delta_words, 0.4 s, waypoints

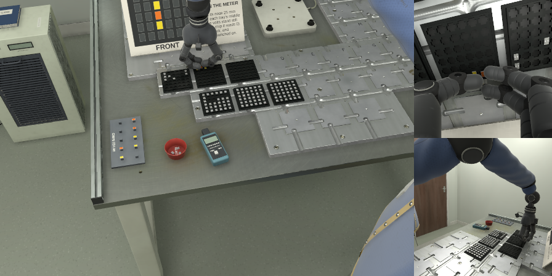R -52 1014 1156, 0 100 0, -100 0 9, 0, tips 0 -11 159, 15 10 161, -15 8 159. Base. Camera 1046, -3 77 63, 100 3 0

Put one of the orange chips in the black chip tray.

R down 4 near 1t500501500i500498499m500500500 B500500500
